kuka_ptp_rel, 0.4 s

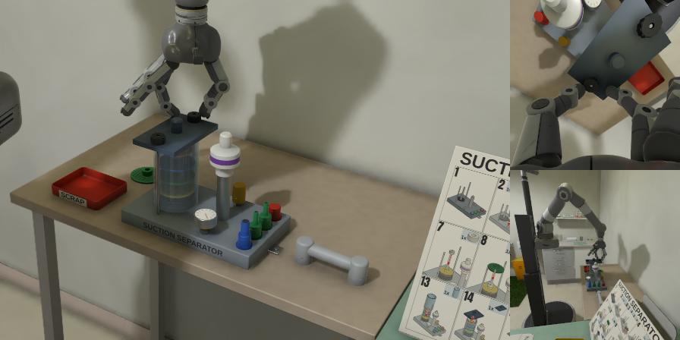R joints 63 45 45 110 -60 52 -119, 516 -239 213, 0 0 -100, -40 92 -1, 37, tips 0 -30 176, 30 123 158, 0 30 178, -30 124 158. Torso joints 929. Base. Camera -741 -644 782, 86 18 -47, 24 -97 6

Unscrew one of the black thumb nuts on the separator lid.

PTP_REL {A1 -1.33, A2 -1.25, A3 0.76, A4 2.96, A5 0.33, A6 -1.45, A7 7.09}
GRIP(31.3)
SET_thumb({thumb_x 0.0, thumb_y -3.0, thumb_z 0.6})
SET_index({index_x 0.0, index_y 0.6, index_z -0.9})
SET_middle({middle_x 0.0, middle_y 0.5, middle_z 0.6})
SET_ring({ring_x 0.0, ring_y 1.2, ring_z -1.0})
